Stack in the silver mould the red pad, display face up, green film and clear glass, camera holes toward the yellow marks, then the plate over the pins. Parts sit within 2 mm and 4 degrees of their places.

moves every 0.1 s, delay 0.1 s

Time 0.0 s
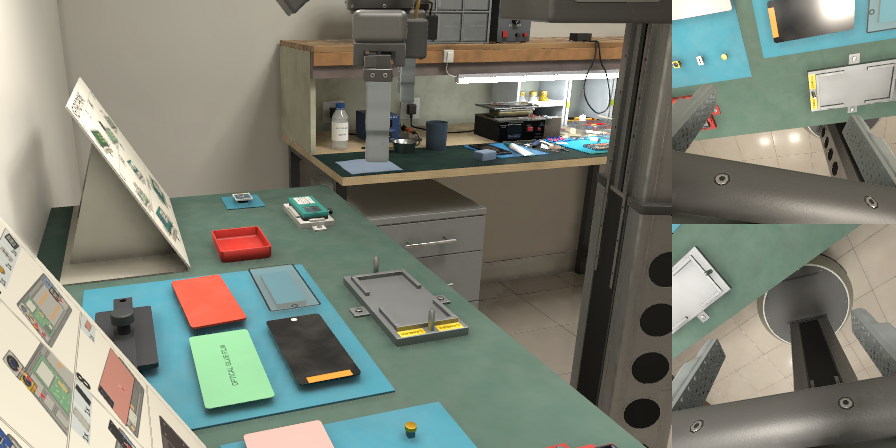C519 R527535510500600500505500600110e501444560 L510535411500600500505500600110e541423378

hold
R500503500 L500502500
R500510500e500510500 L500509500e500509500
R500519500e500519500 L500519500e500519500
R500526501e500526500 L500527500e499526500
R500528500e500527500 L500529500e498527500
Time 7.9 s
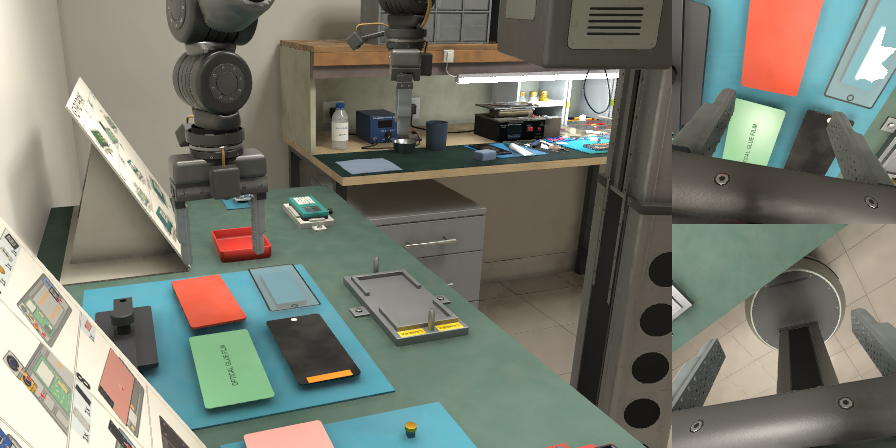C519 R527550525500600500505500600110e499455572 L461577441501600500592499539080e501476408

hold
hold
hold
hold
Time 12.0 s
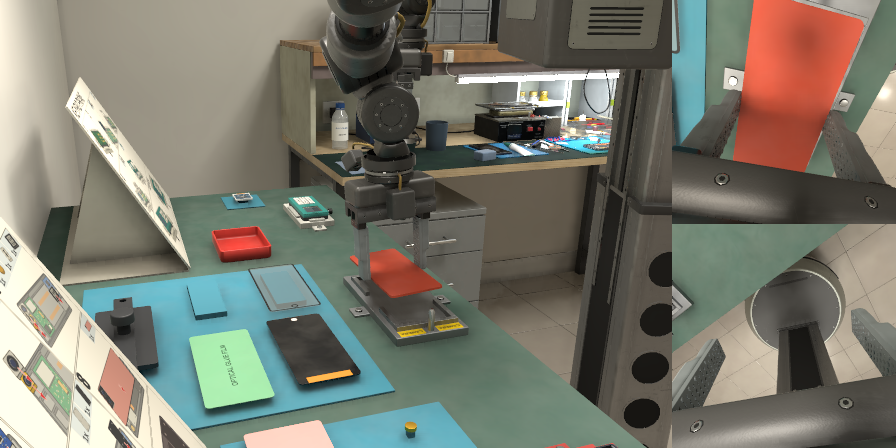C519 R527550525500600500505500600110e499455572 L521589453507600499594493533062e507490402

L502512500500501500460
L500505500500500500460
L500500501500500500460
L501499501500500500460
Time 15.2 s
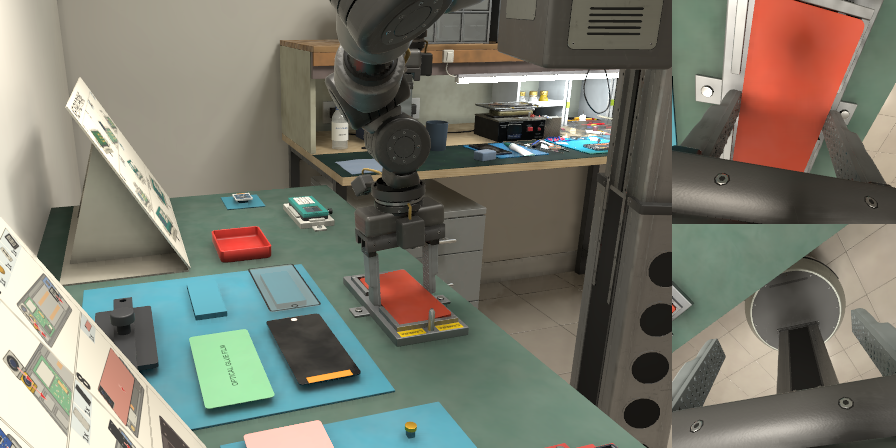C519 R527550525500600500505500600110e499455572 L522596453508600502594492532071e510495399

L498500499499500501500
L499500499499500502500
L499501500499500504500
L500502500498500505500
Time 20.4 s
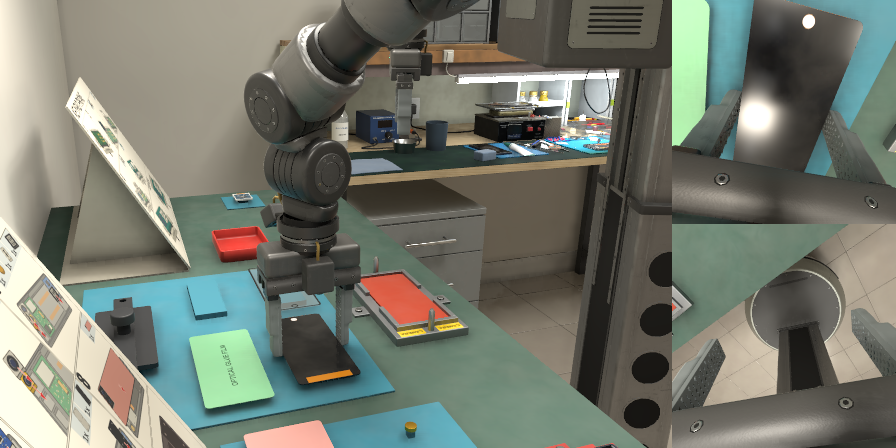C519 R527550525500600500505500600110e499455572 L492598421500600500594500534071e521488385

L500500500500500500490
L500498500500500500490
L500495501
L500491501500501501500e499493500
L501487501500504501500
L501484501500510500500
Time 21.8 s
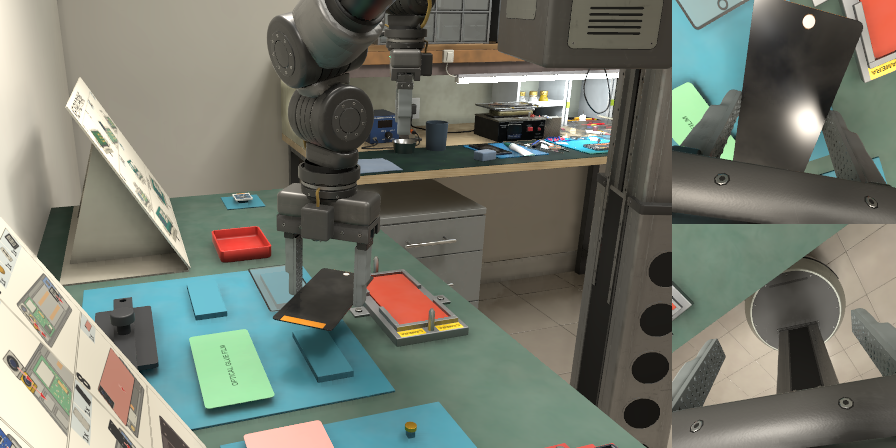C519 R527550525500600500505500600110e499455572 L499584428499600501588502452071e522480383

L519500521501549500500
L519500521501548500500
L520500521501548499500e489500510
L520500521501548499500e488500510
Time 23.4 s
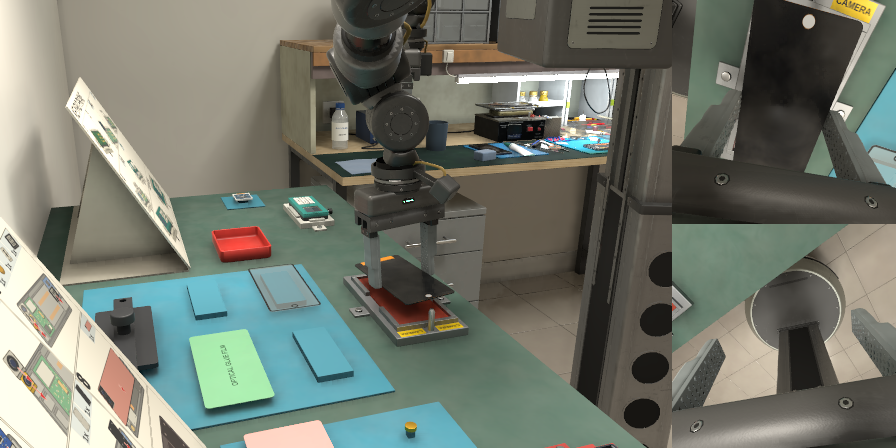C519 R527550525500600500505500600110e499455572 L522591453507600499407506464071e507491401

L500507501e501507502
L500505500e501504501
Le500500499
hold
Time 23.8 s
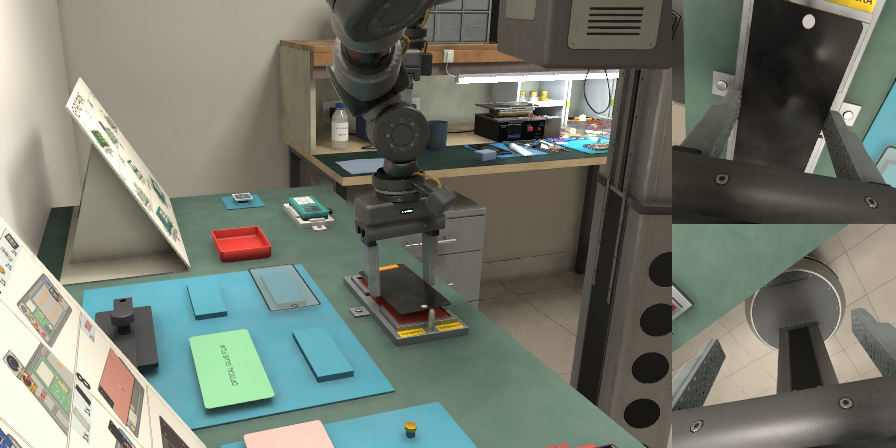C519 R527550525500600500505500600110e499455572 L522593453507600499406506468071e507493402

hold
hold
L500502500
L500505500
L500506500
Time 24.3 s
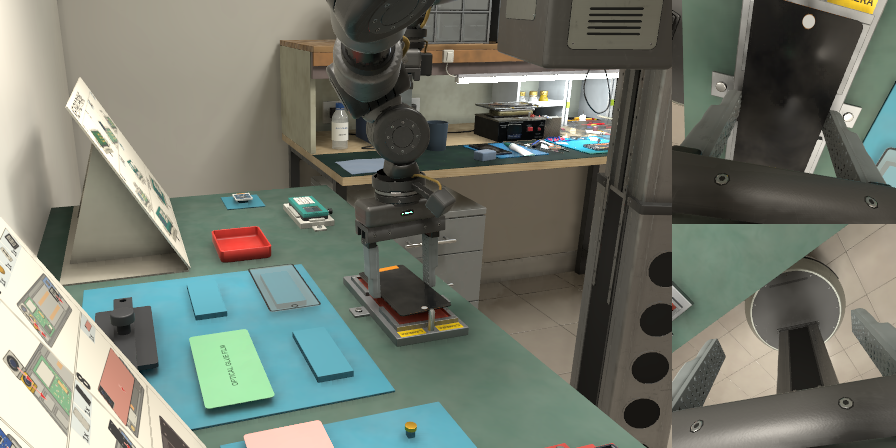C519 R527550525500600500505500600110e499455572 L522594453507600499406506468071e507493402

L500505501
L499502501
L497501502500500501500
L498501502500500503500
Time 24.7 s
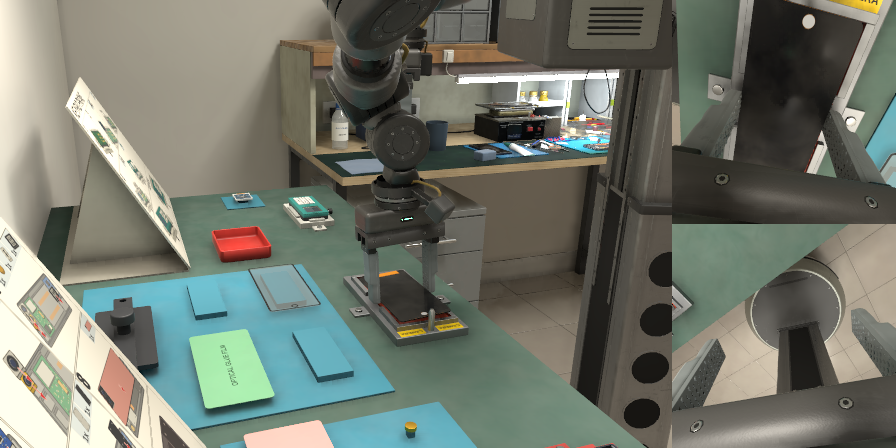C519 R527550525500600500505500600110e499455572 L522595453507600499406506468071e507494402

L499502501500500505500
L500502501501500505500
L500502501501500504500
hold
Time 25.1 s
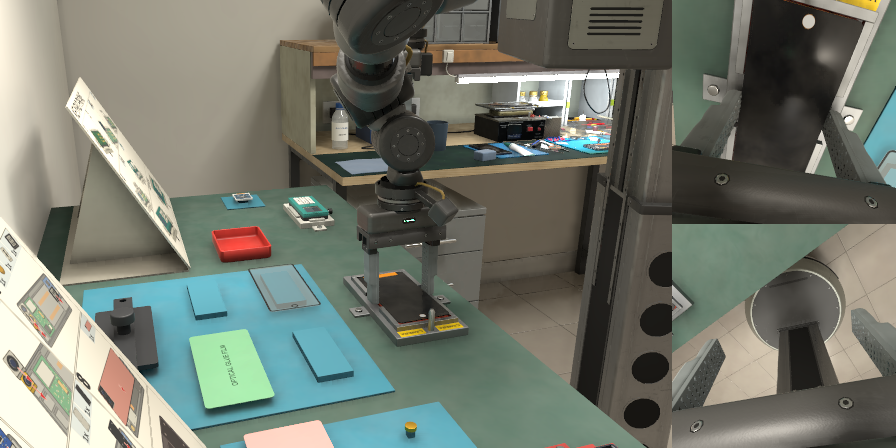C519 R527550525500600500505500600110e499455572 L522596453501600499405501468071e508496401

hold
hold
L500501501500500500510
L500501501500500500509
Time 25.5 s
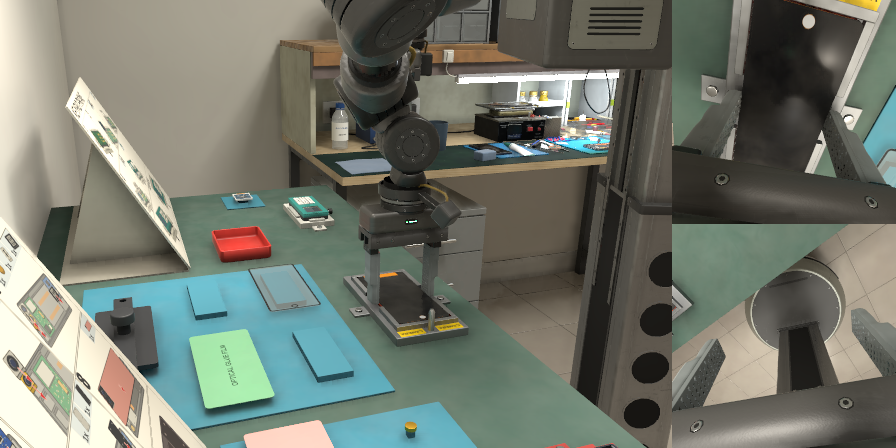C519 R527550525500600500505500600110e499455572 L522596453500600500405500468071e508496401

hold
hold
L500494499
L499485499
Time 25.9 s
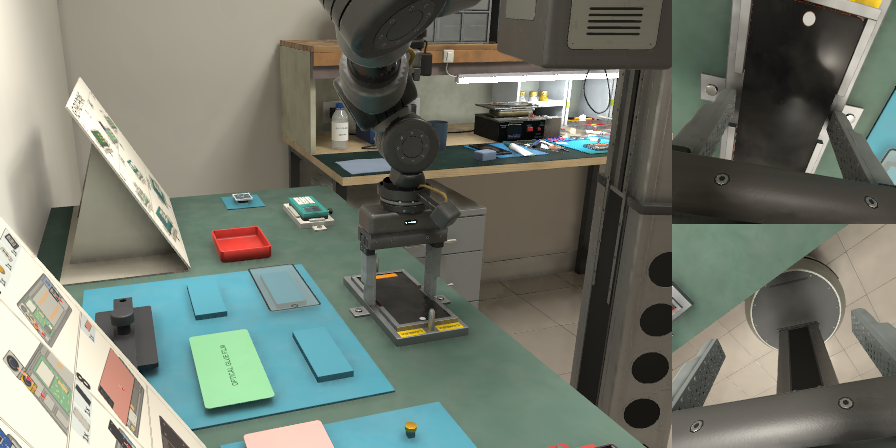C519 R527550525500600500505500600110e499455572 L522596453500600500405500468080e508496401

L493474496
L485465492
L473464485
L463470479500500500500
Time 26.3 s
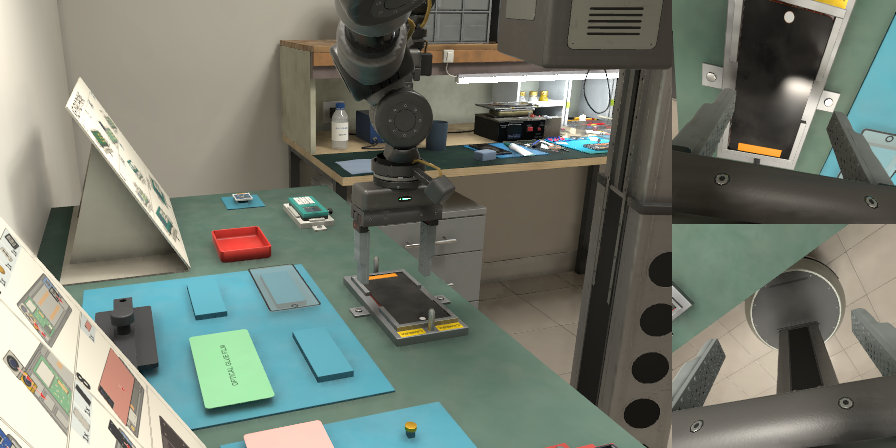C519 R527550525500600500505500600110e499455572 L517584450500600500405500468080e509486397

L454479474e514472479
L451486472
L449491471
L449495471
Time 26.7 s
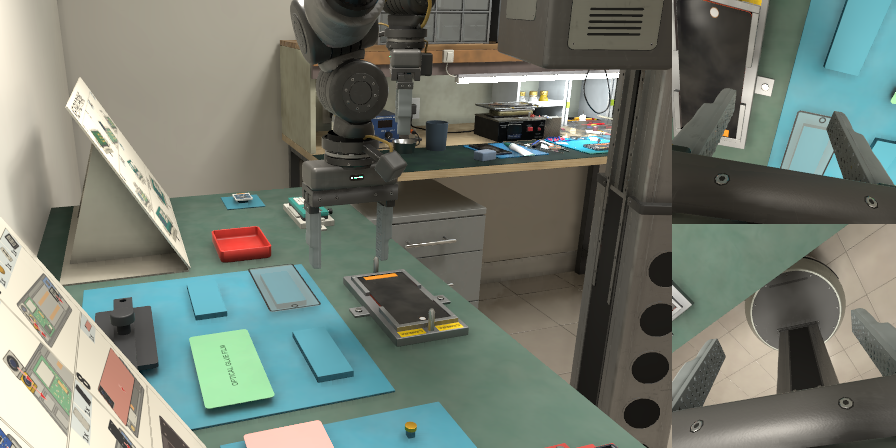C519 R527550525500600500505500600110e499455572 L499578440500600500405500468080e514477390

L449497472
L449498471
L449500472
L451501473e490498510
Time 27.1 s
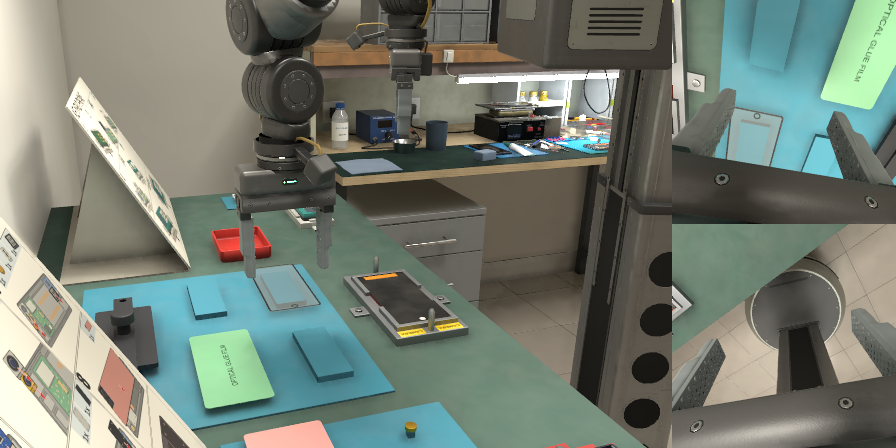C519 R527550525500600500505500600110e499455572 L480577429500600500405500468080e514476390

L458502476e489497512
L467501481e491499511
L479501488500500501500
L489500495
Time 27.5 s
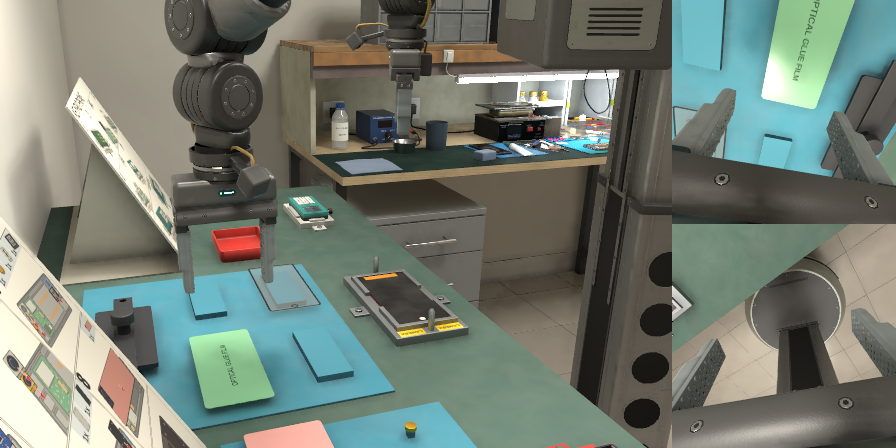C519 R527550525500600500505500600110e499455572 L466578421500600500405500468080e511476394

hold
hold
hold
L503505494
L505510487
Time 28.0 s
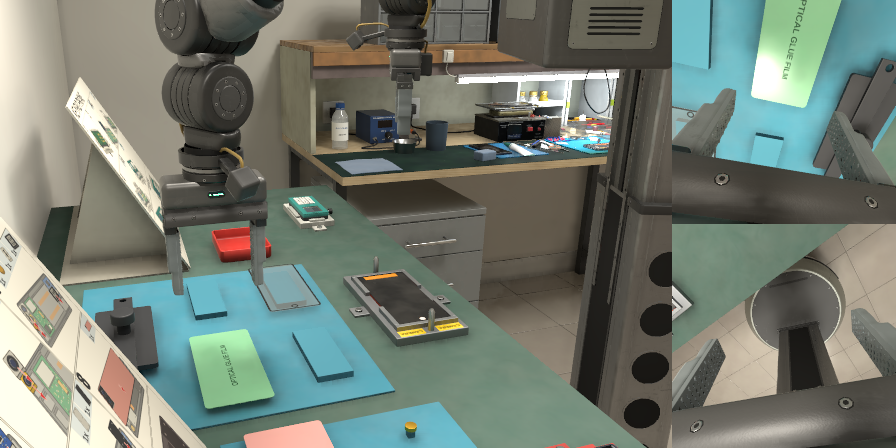C519 R527550525500600500505500600110e499455572 L466578421500600500405500468080e511476394

L508519479
L508524476
L507529478
L505530484
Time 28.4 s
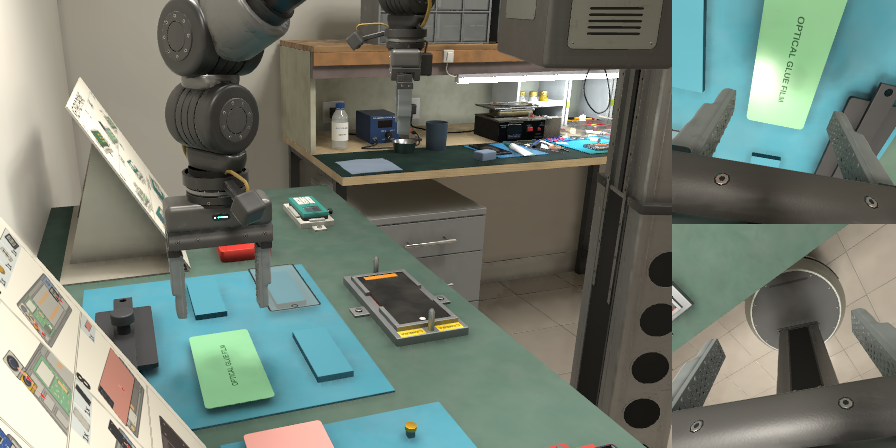C519 R527550525500600500505500600110e499455572 L468586413500600500405500468080e514481391

L503527491
L501522496
L501516499
L501512500
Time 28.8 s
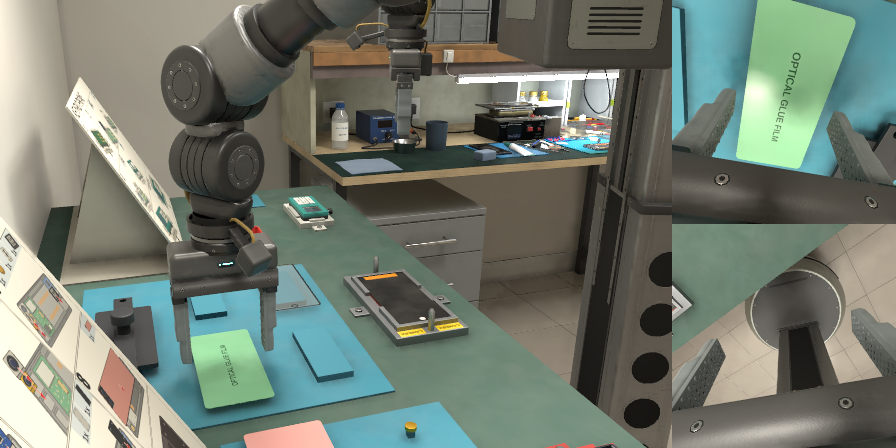C519 R527550525500600500505500600110e499455572 L469595410500600500405500468080e513487392

L500506500
hold
hold
hold
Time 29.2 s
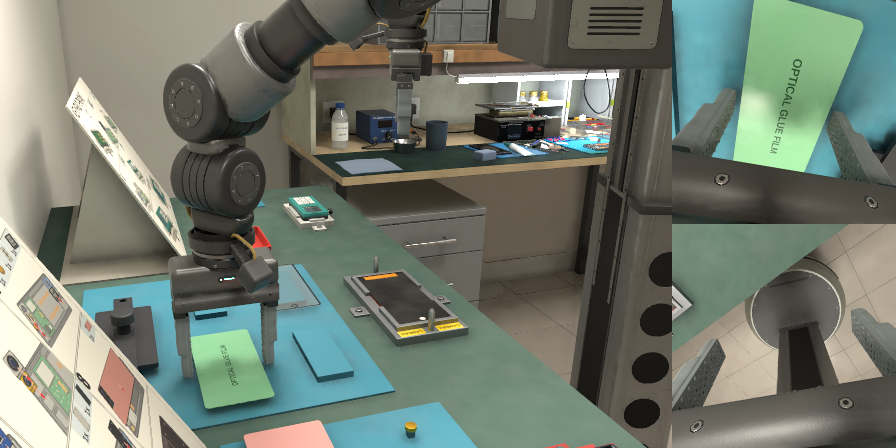C519 R527550525500600500505500600110e499455572 L469598410500600500405500468080e513488393

L500500500500500500492
hold
hold
L500499501500500500492
hold
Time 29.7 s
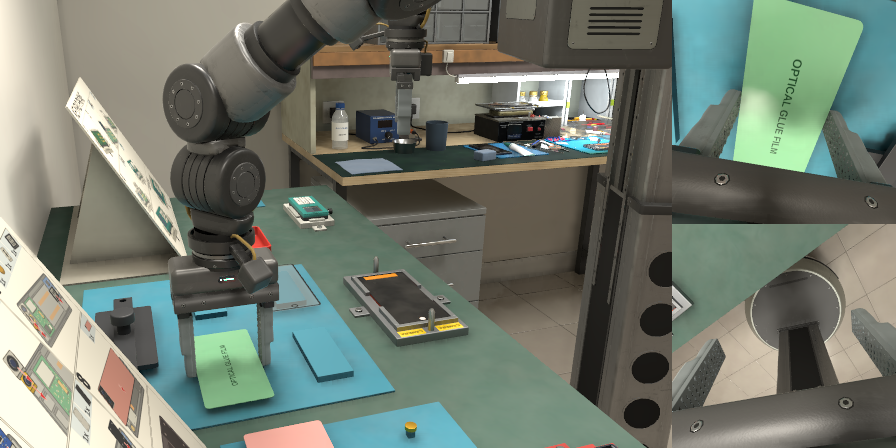C519 R527550525500600500505500600110e499455572 L469598410500600500405500468071e513488393

L500500500500500500492
L501495500
L502486501
L506473505
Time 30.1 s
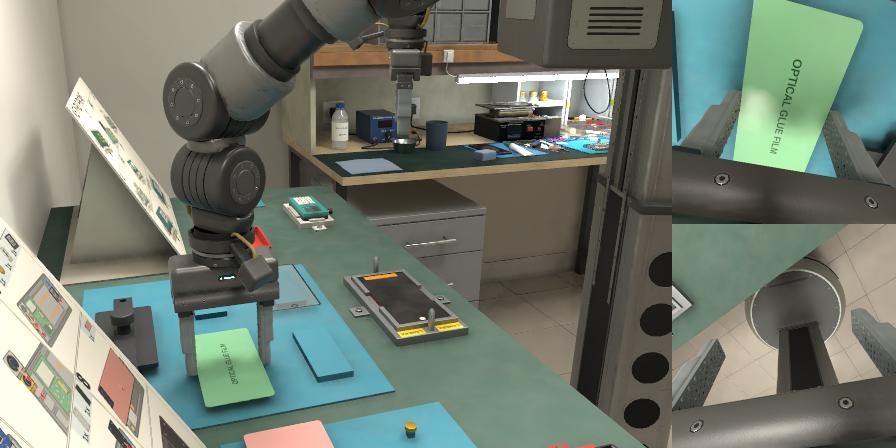C519 R527550525500600500505500600110e499455572 L469596410500600500405500468071e514486392

L515465512
L526466521
L537477530
L544489535499500498500e504492495
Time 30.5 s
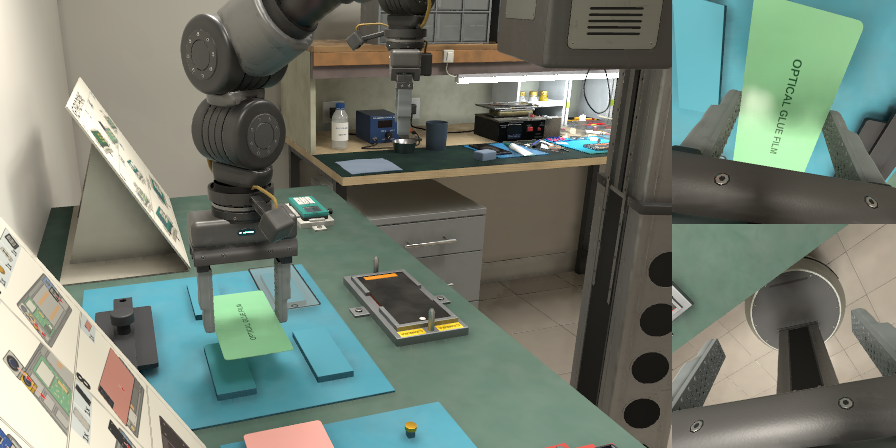C519 R527550525500600500505500600110e499455572 L478584417499600500405499468071e518479386

L547497537
L546500538
L546500538
L547500538500500499500
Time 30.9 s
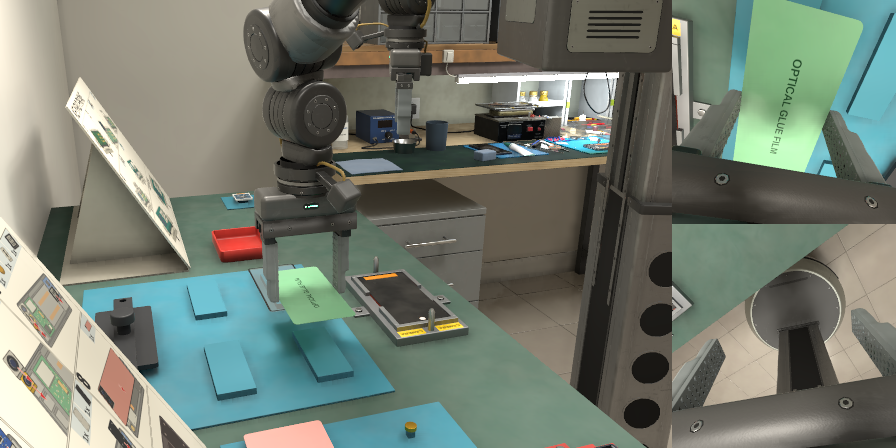C519 R527550525500600500505500600110e499455572 L495583431500600499405500468071e518480387

L548500538500500498500
L547501538
L546504538
L541511533499500499500
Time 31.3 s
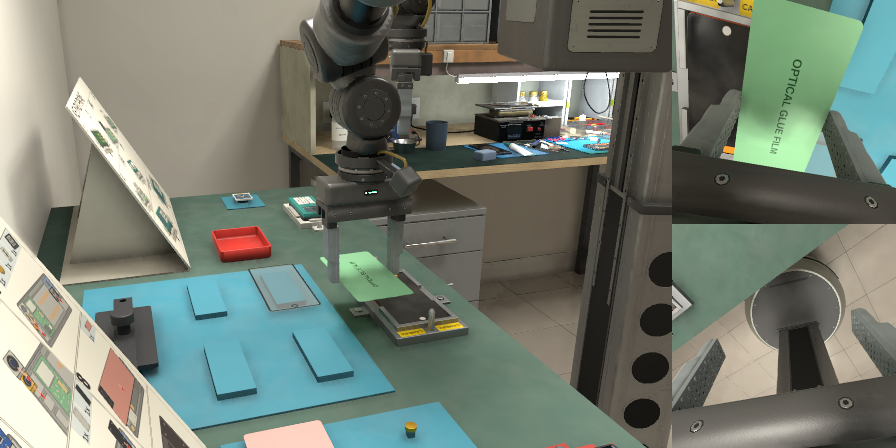C519 R527550525500600500505500600110e499455572 L513584445502600499405501468071e512484393

L533519526e481523531
L521524517e488522522
L511523508500500499500
L504516502
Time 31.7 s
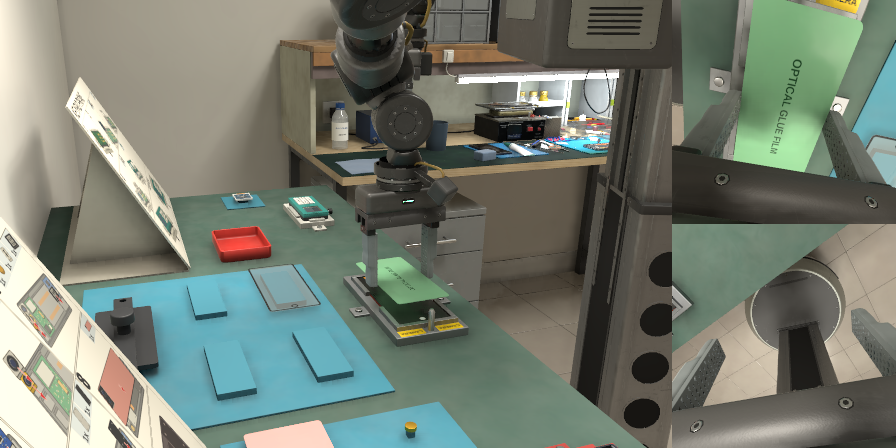C519 R527550525500600500505500600110e499455572 L522592453503600498405502468071e506492403

L501508500
L500502500
hold
hold
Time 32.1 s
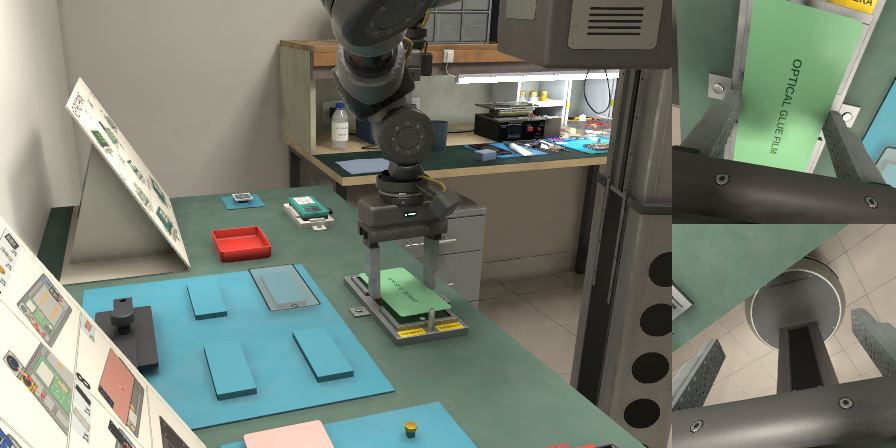C519 R527550525500600500505500600110e499455572 L522594453503600498405502468071e507493403

hold
L500502500
L500504501
L500505501
L500504501
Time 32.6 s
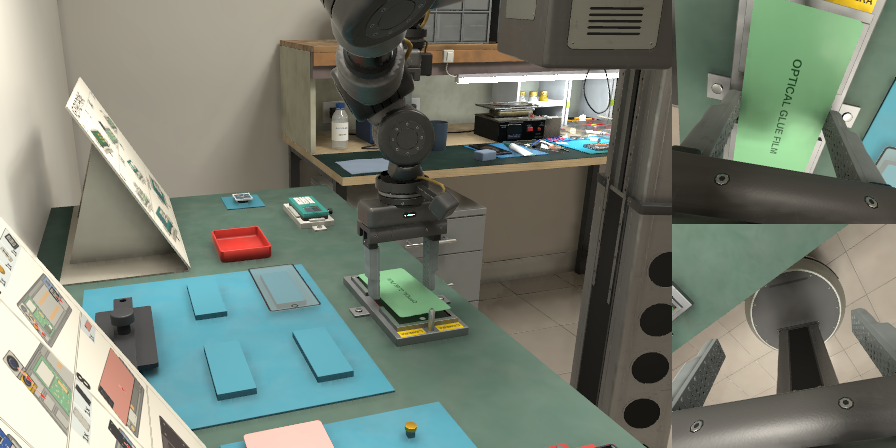C519 R527550525500600500505500600110e499455572 L522595453503600498405502468071e507494403

hold
L499501500500500501500
L499501500500500502500
L500501500501500502500
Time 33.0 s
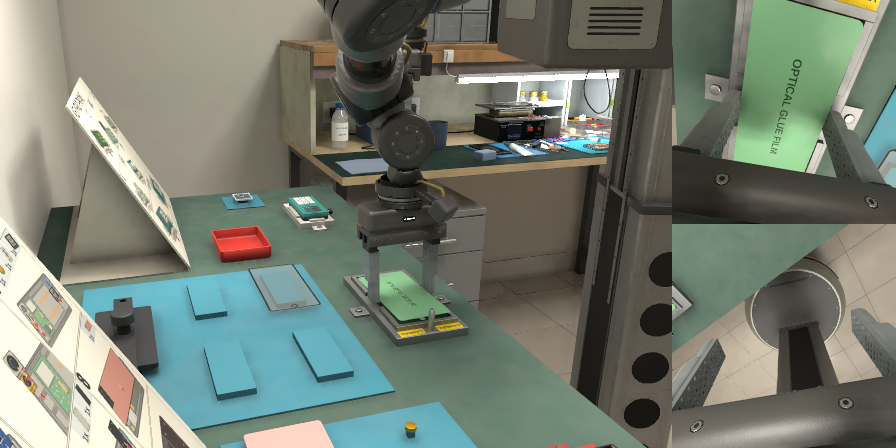C519 R527550525500600500505500600110e499455572 L522596453503600498405502468071e507495403

hold
hold
hold
L500501501500500500510
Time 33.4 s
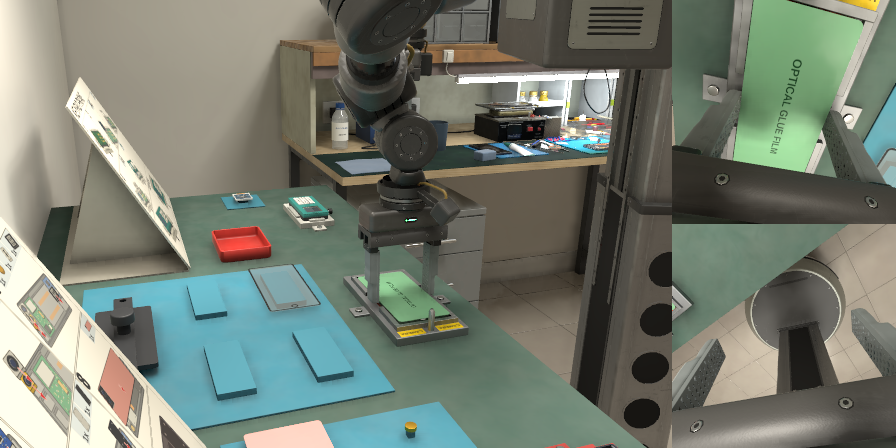C519 R527550525500600500505500600110e499455572 L522596453501600499405500468071e507495402

L500501501500500500509
hold
hold
L500500500
hold
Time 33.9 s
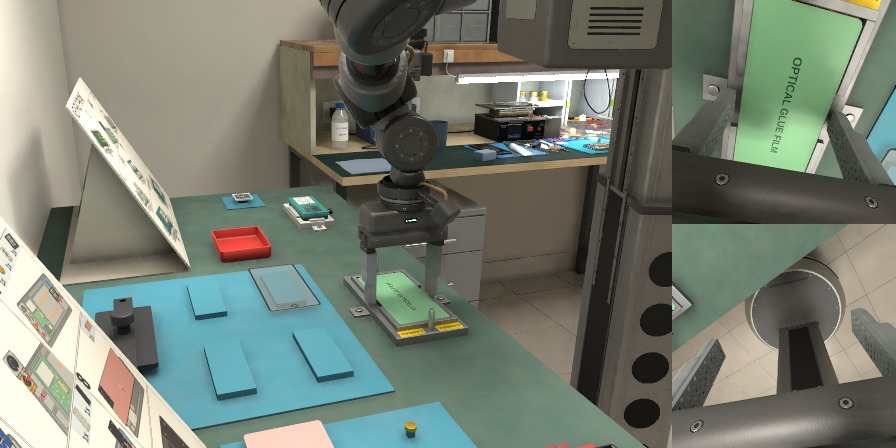C519 R527550525500600500505500600110e499455572 L522596453501600499405500468080e507496403

L500494500
L499486500
L494475503
L487465507
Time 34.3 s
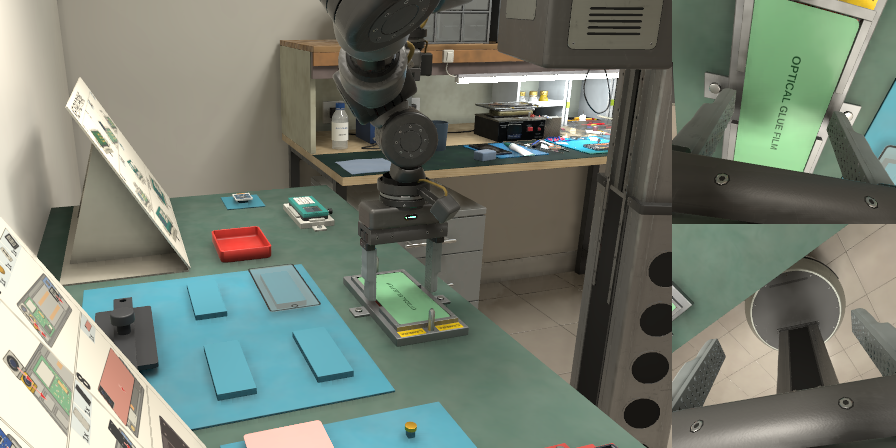C519 R527550525500600500505500600110e499455572 L522593453501600499405500468080e507492402

L476463513
L465468518
L456478522500500500500e486474519
L450486524
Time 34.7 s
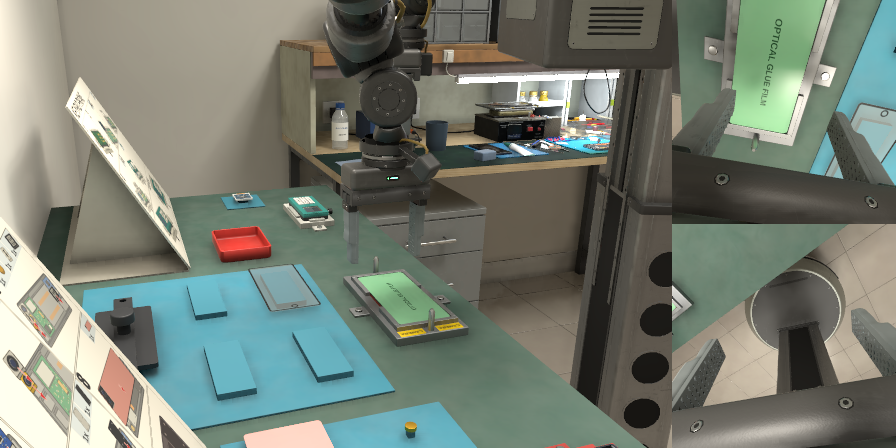C519 R527550525500600500505500600110e499455572 L512580458501600499405500468080e502481407

L448492525
L449496525
L450498525501500501500
L452500524
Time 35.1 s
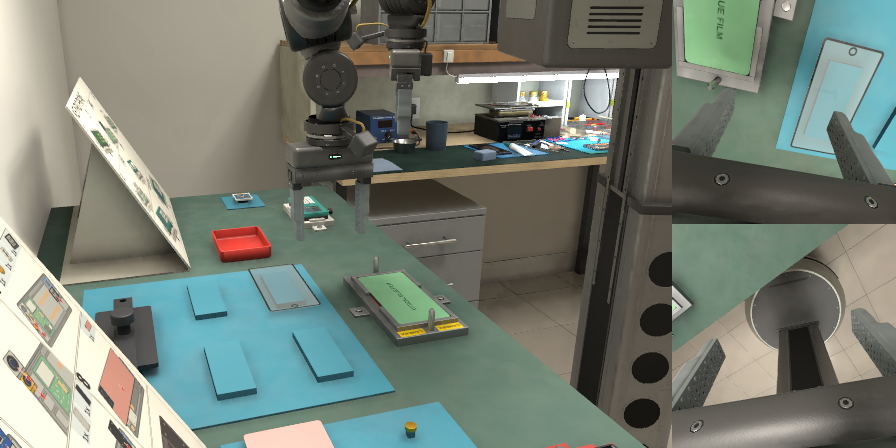C519 R527550525500600500505500600110e499455572 L493577467501600499405501468080e497478417

L458502521
L467502516
L479502510
L490501505
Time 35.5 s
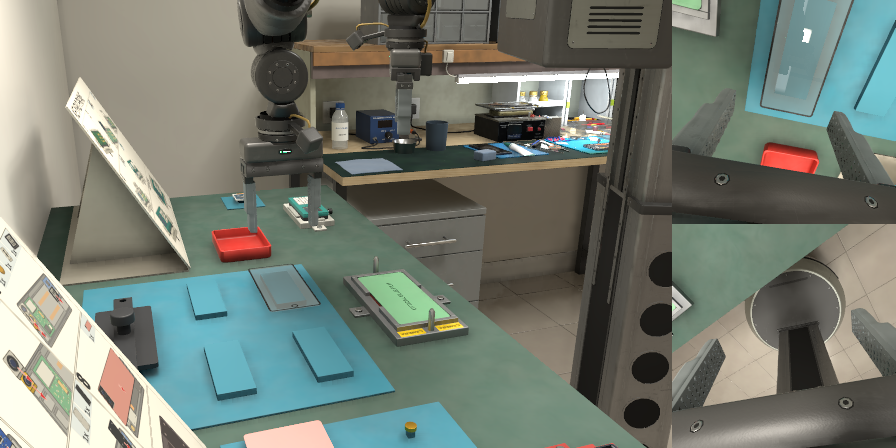C519 R527550525500600500505500600110e499455572 L478578474501600500405501468080e494479425

hold
hold
hold
L502504493
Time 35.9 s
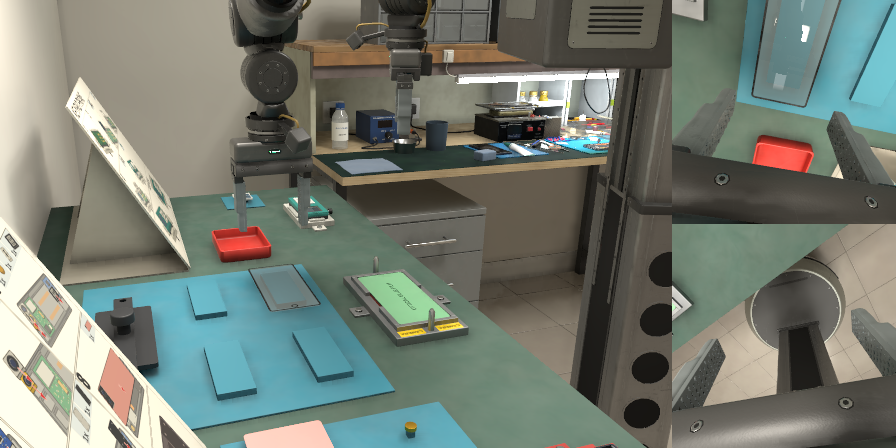C519 R527550525500600500505500600110e499455572 L476578475500600500405500468080e494479426

L504510487
L507518479e506509484
L509524476e507513483
L508529477e507517485
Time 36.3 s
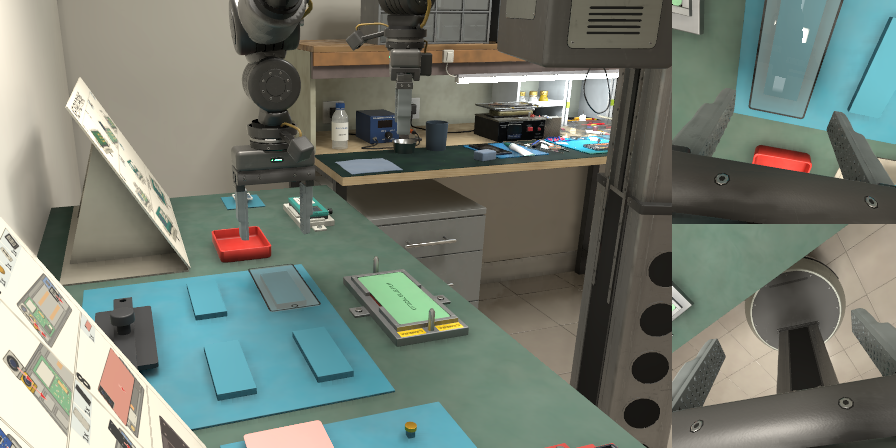C519 R527550525500600500505500600110e499455572 L478583470500600500405500468080e496482421

L506530484e506518489
L503527491
L502523496
L501517498
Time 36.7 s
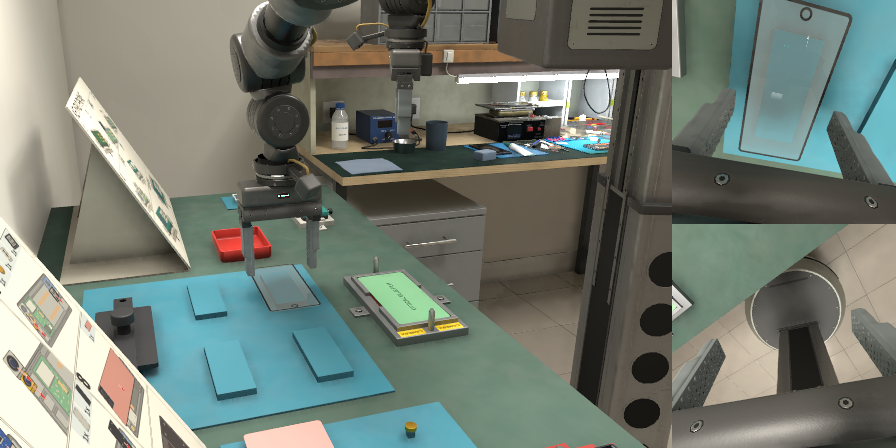C519 R527550525500600500505500600110e499455572 L480593464500600500405500468080e497488419

L500511500
L500506500
hold
hold
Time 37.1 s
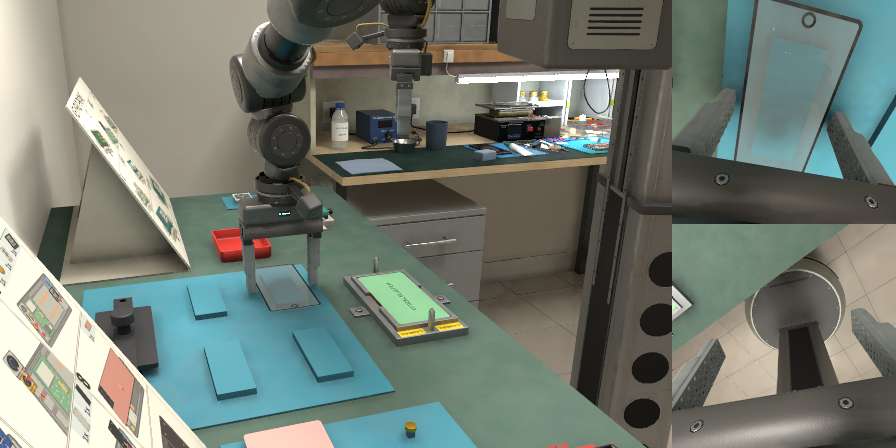C519 R527550525500600500505500600110e499455572 L480598464500600500405500468080e498491419

hold
L500499500500500500492
hold
hold
L500500500500500500492
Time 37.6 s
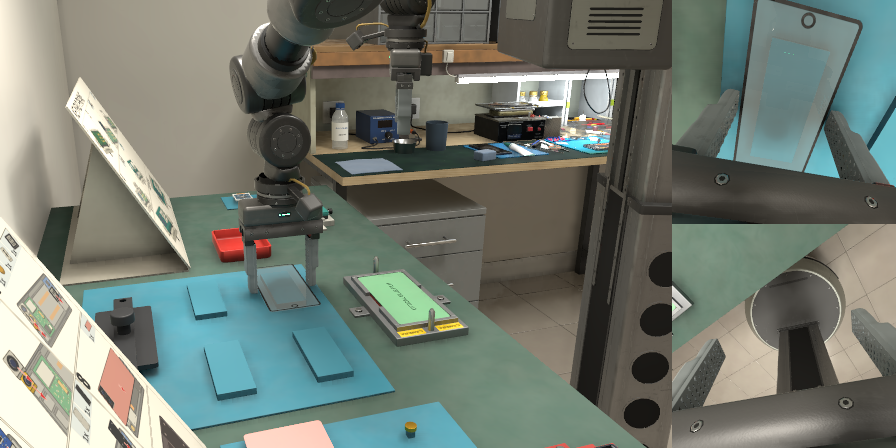C519 R527550525500600500505500600110e499455572 L480597464500600500405500468072e498491419

hold
L500500500500500500492
L501495500
L501486500
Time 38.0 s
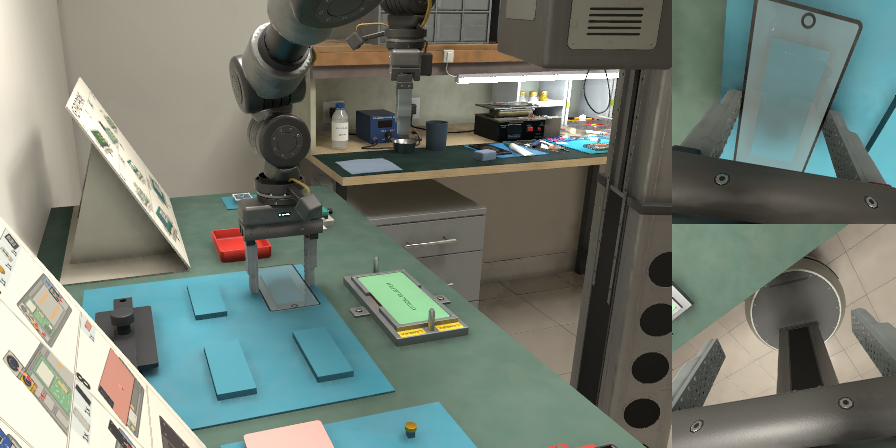C519 R527550525500600500505500600110e499455572 L480597464500600500405500468071e498490419

L506473499
L515463497
L530465492500500500500
L544478488
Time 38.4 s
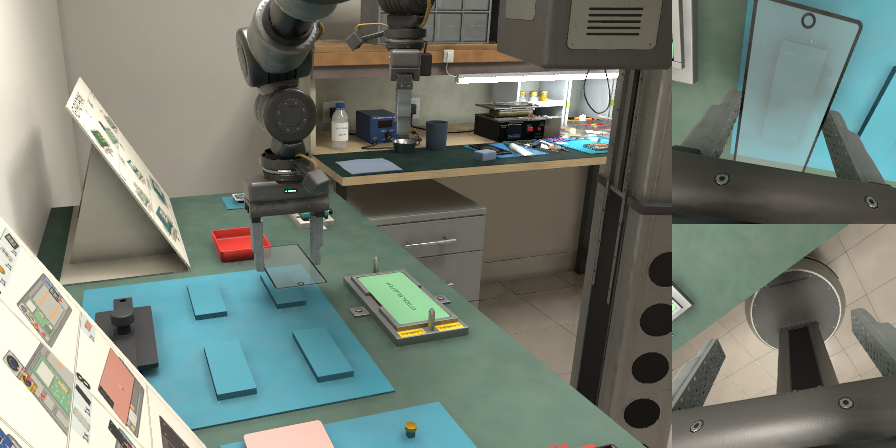C519 R527550525500600500505500600110e499455572 L485585463500600500405500468071e499483414

L554492485e512496475
L558499484e512502478
L557501484e512506481
L558502485e511509483
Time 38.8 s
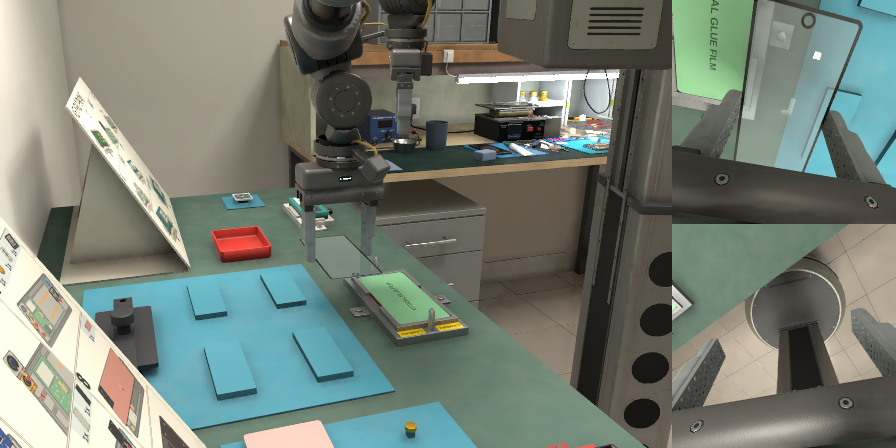C519 R527550525500600500505500600110e499455572 L506583457499600500405500468071e504483405

L550509487e510516487
L538520490e508522492
L522527494
L510525497
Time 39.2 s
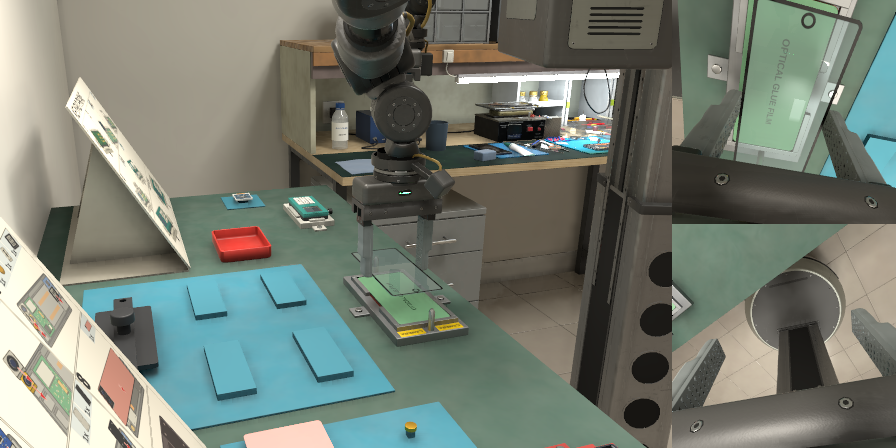C519 R527550525500600500505500600110e499455572 L521590453500600500405500468071e507490401

L503516499
L501508500
hold
hold
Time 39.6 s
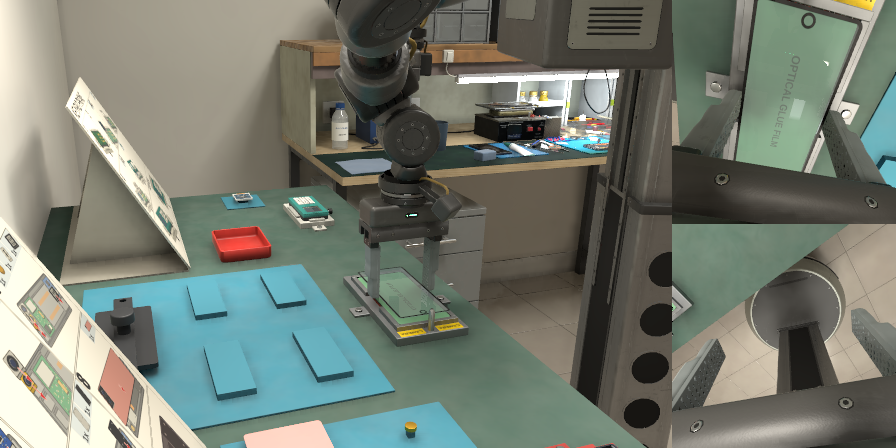C519 R527550525500600500505500600110e499455572 L522594453500600500405500468071e508494401

L500499500
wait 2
L500502500
L500504500
L500504500
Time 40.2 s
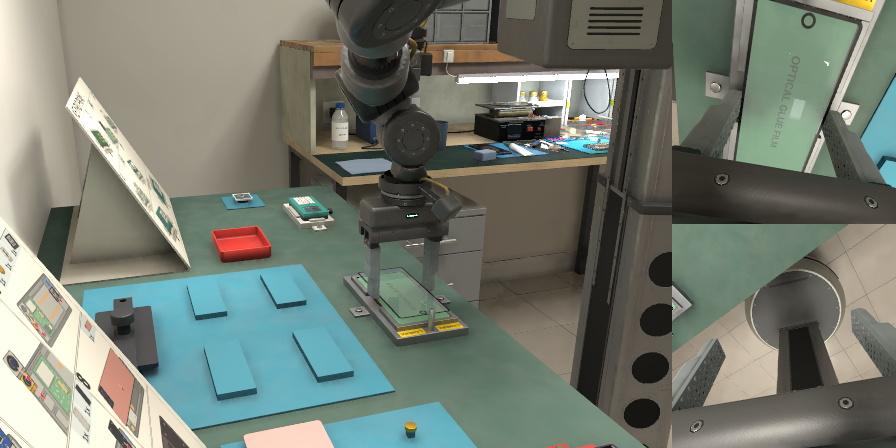C519 R527550525500600500505500600110e499455572 L522595453500600500405500468071e508494401

L500503500
hold
L501502501
hold
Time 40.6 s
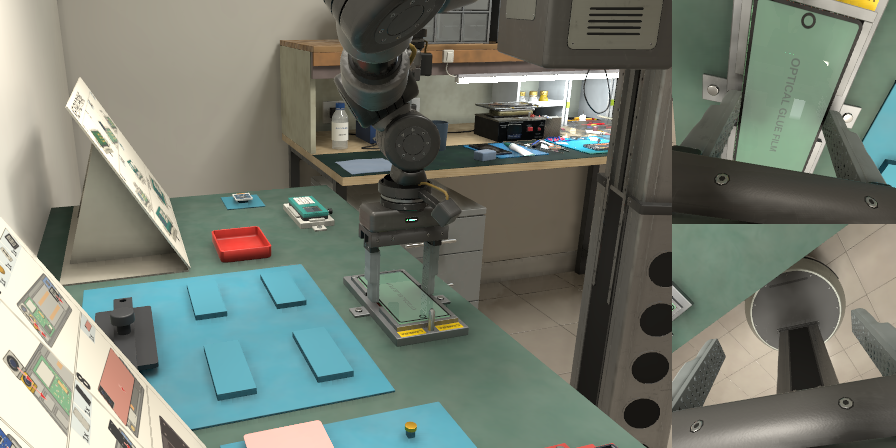C519 R527550525500600500505500600110e499455572 L522596453500600500405500468071e508495401

hold
L500500500
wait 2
L500500500500500500510
L500500500500500500509
hold
